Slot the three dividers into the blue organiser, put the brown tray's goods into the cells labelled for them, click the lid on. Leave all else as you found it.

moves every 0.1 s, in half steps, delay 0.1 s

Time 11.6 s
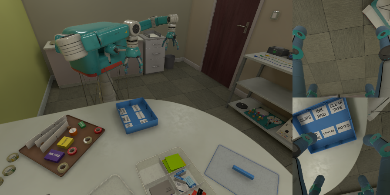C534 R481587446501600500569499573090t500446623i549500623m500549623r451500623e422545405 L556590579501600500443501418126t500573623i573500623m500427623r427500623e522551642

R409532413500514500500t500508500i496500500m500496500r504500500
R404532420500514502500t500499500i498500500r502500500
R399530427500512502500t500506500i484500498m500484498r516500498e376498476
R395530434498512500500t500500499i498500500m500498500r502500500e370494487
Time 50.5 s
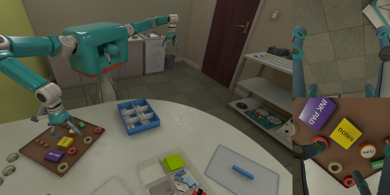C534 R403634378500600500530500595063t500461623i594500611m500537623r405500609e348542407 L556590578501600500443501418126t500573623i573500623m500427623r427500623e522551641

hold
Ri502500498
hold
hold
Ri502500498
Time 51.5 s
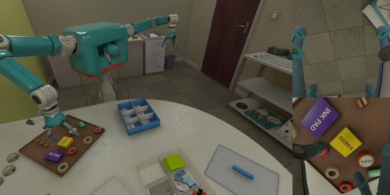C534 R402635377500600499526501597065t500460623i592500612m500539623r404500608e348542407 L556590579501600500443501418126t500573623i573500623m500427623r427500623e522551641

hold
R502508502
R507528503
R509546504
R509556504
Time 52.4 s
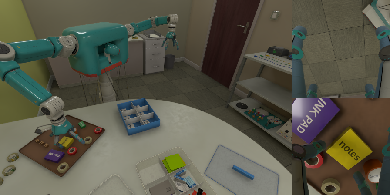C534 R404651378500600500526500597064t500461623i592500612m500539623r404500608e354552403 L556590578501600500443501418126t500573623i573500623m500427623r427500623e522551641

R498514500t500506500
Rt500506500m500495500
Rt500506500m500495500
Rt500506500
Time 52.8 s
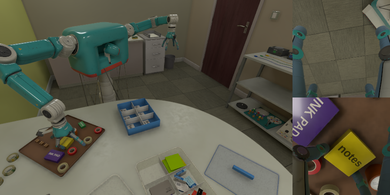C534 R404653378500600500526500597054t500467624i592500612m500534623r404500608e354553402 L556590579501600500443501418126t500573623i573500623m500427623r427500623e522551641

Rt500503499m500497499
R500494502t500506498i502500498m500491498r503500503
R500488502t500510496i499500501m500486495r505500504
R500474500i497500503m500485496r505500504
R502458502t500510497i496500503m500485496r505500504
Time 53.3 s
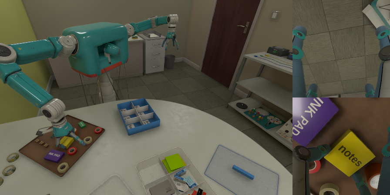C534 R404652378500600500526500597051t500469623i591500613m500533623r405500610e354552402 L556590578501600500443501418126t500573623i573500623m500427623r427500623e522551641

R512440510500506500500i496500503r505500504
R526424522500512500500i496500503r505500504
R545420537500516500500r506500504
R567432555502520500500r506500504e515482495
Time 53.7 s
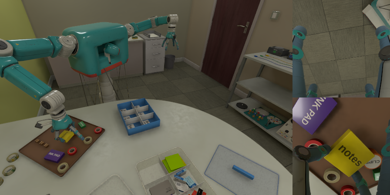C534 R408638381500600499532501595050t500469623i587500616m500533623r412500615e352546405 L556590579501600500443501418126t500573623i573500623m500427623r427500623e522551641

R584454570502522500500r506500504
R593478577500520500500r506500503
R596496580500520500500
R596498580500520500500
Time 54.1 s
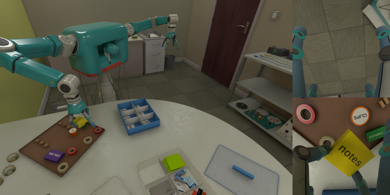C534 R426631396500600500546500589050t500469623i585500617m500533623r419500620e362549400 L556590579501600500443501418126t500573623i573500623m500427623r427500623e522551641

R596498580502520500500r504500502
R598498580502520500500
R598498580500520500500
R596498580500520498500
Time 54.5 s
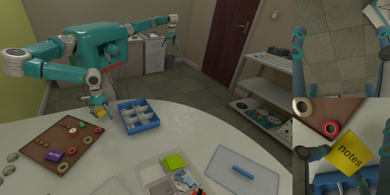C534 R448631414500600500558500581050t500469623i585500618m500533623r423500621e383558395 L556590578501600500443501418126t500573623i573500623m500427623r427500623e522551641

R596498580500522498500e611528507
R596498580500522500500
R596496580500520500500
R594498581500520500500
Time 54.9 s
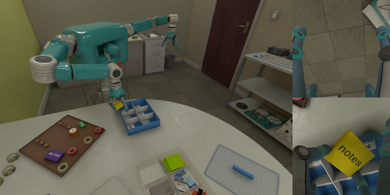C534 R466631428500600500569500573050t500469623i585500618m500533623r424500622e402563397 L556590578501600500443501418126t500573623i573500623m500427623r427500623e522551641

R591498579500520498500
R589498576502518498500
R574496562502514500500
R553496545500510500500
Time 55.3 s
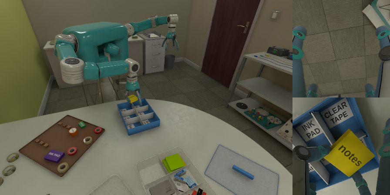C534 R486631445500600500579500562050t500469623i585500618m500533623r424500622e425568407 L556590578501600500443501418126t500573623i573500623m500427623r427500623e522551641

R529498527500506498500
hold
hold
R498496500500500500500
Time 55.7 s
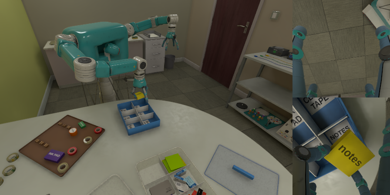C534 R494631452501600500582499558050t500469623i585500618m500533623r424500622e433569412 L556590579501600500443501418126t500573623i573500623m500427623r427500623e522551641

hold
R498500500493502495500e502488500
R496506501481502487500
R496510503466502478500
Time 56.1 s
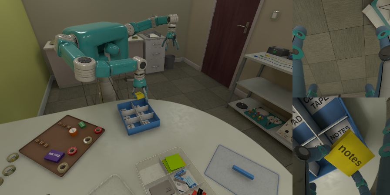C534 R494631452502600499582500557050t500469623i585500618m500533623r424500622e434568412 L556590578501600500443501418126t500573623i573500623m500427623r427500623e522551641

R495518505454502470500
R495524505458502469500
R497532505472502479500
R498538500486502488500
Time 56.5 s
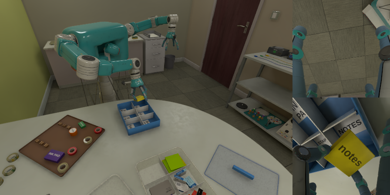C534 R494636452522592468583499556050t500469623i585500618m500533623r424500622e437569415 L556590579501600500443501418126t500573623i573500623m500427623r427500623e522551641

R498540500
R498534500
R498526502
R498518502t500505499m500492498
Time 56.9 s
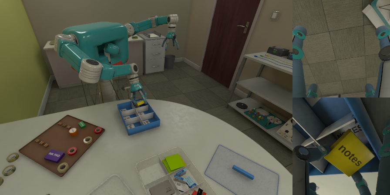C534 R494644452525590464583499555050t500469623i585500618m500533623r424500622e438574417 L556590578501600500443501418126t500573623i573500623m500427623r427500623e522551641

R498514500t500501500m500499500
R498510500t500499500m500502500
R500504500t500497500m500503500
Rm500503500
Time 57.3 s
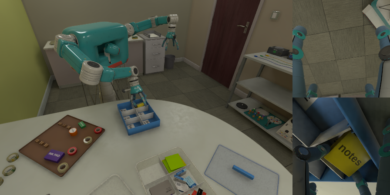C534 R494648452525590464583499555053t500468624i585500618m500534623r424500622e438576417 L556590578501600500443501418126t500573623i573500623m500427623r427500623e522551641

hold
hold
hold
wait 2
R498498500
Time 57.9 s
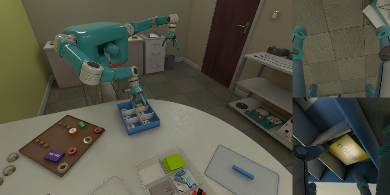C534 R494648452525590465583499555058t500465624i585500618m500537623r424500622e438576417 L556590578501600500443501418126t500573623i573500623m500427623r427500623e522551641

R496498501
Rt500498500i502500499m500499500r496500498
R498496500i503500498r495500498
hold
hold
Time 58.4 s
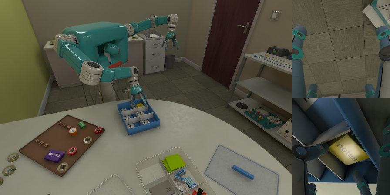C534 R494648452525590465583499555058t500465623i586500617m500536623r422500621e437576417 L556590578501600500443501418126t500573623i573500623m500427623r427500623e522551641

R500478500
R500456500
R498440500i503500498r495500496
R496436499i505500496r493500495
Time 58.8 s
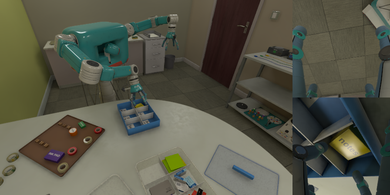C534 R494642452525590464583499555059t500464623i588500616m500536623r419500620e437572416 L556590578501600500443501418126t500573623i573500623m500427623r427500623e522551641

R486444488500498502500i504500497r491500494
R471456473501494506500i504500497r489500492
R442476447504488509500i503500497r491500493
R418488425504484511500i503500497e407466437
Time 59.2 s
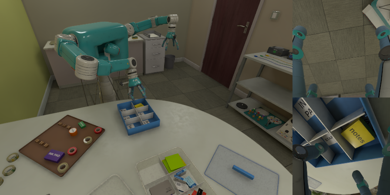C534 R489632448524591466581501558059t500464623i592500613m500536623r409500613e430565409 L556590579501600500443501418126t500573623i573500623m500427623r427500623e522551641

R404496416506482513500i503500497e387462437
R402498416506482513500i502500498
R401498414506482513500r499500499
R403496414506482513500
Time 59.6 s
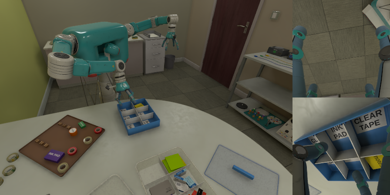C534 R469631430519594473573505569059t500464623i591500613m500536623r405500609e404557397 L556590578501600500443501418126t500573623i573500623m500427623r427500623e522551641

R401496412506482513500
R403496412506480511500i504500497
R403496412506480511500
R403496414508480511500
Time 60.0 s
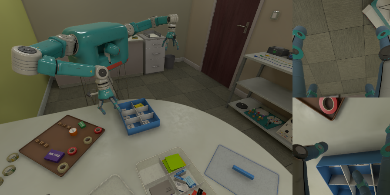C534 R448631411514597480561507579059t500464623i591500613m500536623r404500609e376549397 L556590578501600500443501418126t500573623i573500623m500427623r427500623e522551641

R403496414508480511500i503500497
R403496414508480511500i503500497
R403496412508480511500i503500497
R403496412508480511500i502500498
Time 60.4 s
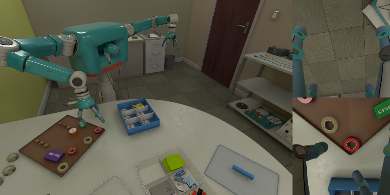C534 R427631392509599488549506587059t500464623i592500612m500536623r404500608e356543403 L556590579501600500443501418126t500573623i573500623m500427623r427500623e522551641

R403500414508480509500
R403504414508478509500
R408510417508478509500i504500496
R416516426508480509500
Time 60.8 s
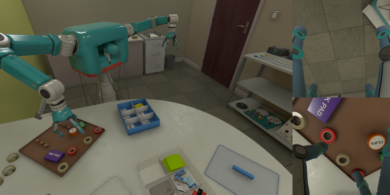C534 R406632374504600495535503593059t500464623i591500613m500536623r404500608e350541407 L556590579501600500443501418126t500573623i573500623m500427623r427500623e522551641

R435518443507486507500
R457514463505490503500
R481506483
R493500495
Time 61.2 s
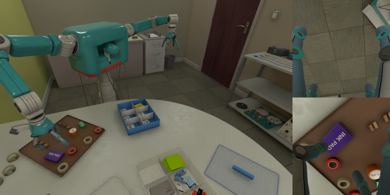C534 R393635363500600500527500596059t500464623i592500612m500536623r404500608e350543406 L556590578501600500443501418126t500573623i573500623m500427623r427500623e522551641

hold
hold
R492518499e509502494
R484540499500498500500
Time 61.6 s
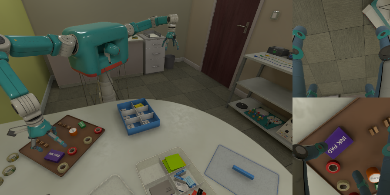C534 R392637363500600500526500596059t500464623i592500612m500536623r404500608e351543406 L556590579501600500443501418126t500573623i573500623m500427623r427500623e522551641

R481554495
R481560497
R489552498
R494540501t500505500m500496500
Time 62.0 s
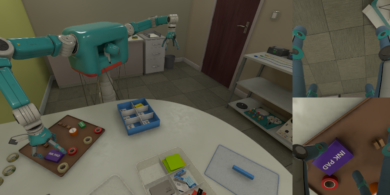C534 R389649362500600500525500597059t500464623i592500612m500536623r404500608e354548403 L556590578501600500443501418126t500573623i573500623m500427623r427500623e522551641

R498528500t500506500m500495500
R500520502m500495500
R498510500t500506500m500495500
Rt500506500m500495500
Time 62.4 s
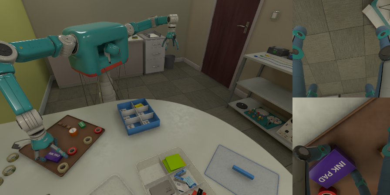C534 R389654362500600500526500597048t500470624i592500612m500531623r404500608e356550402 L556590578501600500443501418126t500573623i573500623m500427623r427500623e522551641

Rt500501500m500499500
Rt500504498i504500497m500494498r501500501
R500496502t500507497i501500499m500488496r504500503
R500490502t500510496i498500502m500485495r505500504
R500480500i494500504r505500504
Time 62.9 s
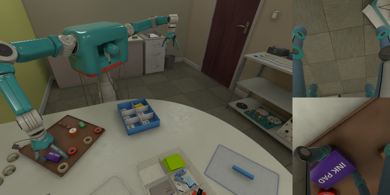C534 R389654362500600500525500597046t500471623i593500611m500530623r406500610e355550402 L556590578501600500443501418126t500573623i573500623m500427623r427500623e522551641

R502462502500502500500t500510497i495500504r505500504
R507444507500504500500i495500504r505500504
R522422518500512500500i494500504r506500504
R543410533500522500500r506500504
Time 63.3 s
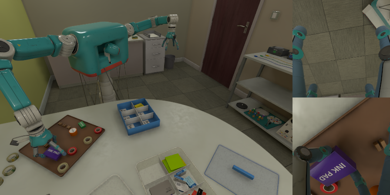C534 R390647362500600500527500596045t500472623i589500615m500530623r411500614e353546404 L556590578501600500443501418126t500573623i573500623m500427623r427500623e522551641

R566422553500528500500i497500502r506500504
R587448568500530500500i497500502r506500503
R599474578500530500500i497500502r506500503
R604490581500530500500i498500501r506500503e548510475
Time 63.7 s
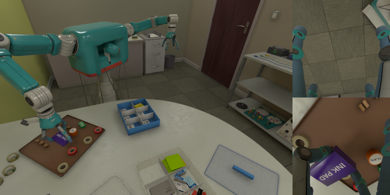C534 R403632373500600500544500590045t500472623i584500618m500530623r417500618e351541406 L556590579501600500443501418126t500573623i573500623m500427623r427500623e522551641

R604498583502530500500e562514471
R604498583502530500500r504500502e572516471
R605500585502530500500i499500501
R605498585500528500500
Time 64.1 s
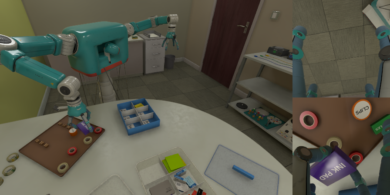C534 R429631393500600500565500576045t500472623i582500619m500530623r423500621e367545399 L556590578501600500443501418126t500573623i573500623m500427623r427500623e522551641

R604498583500528500500
R604498583500530500500i502500498
R604498583500530500500e613520496
R604498583500530498500e619516507
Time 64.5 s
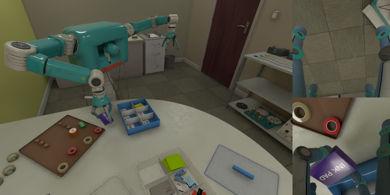C534 R452631411499600500579500561045t500472623i581500620m500530623r424500622e390550396 L556590578501600500443501418126t500573623i573500623m500427623r427500623e522551641

R602496579500528498500
R592498573500526500500
R571496556500520500500
R546498539500514498500
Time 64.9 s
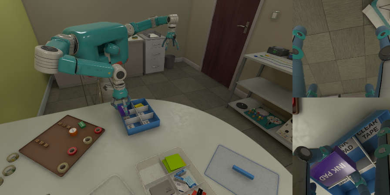C534 R473631427499600500590501544045t500472623i580500621m500530623r424500622e412554400 L556590578501600500443501418126t500573623i573500623m500427623r427500623e522551641

R522498520
hold
hold
hold
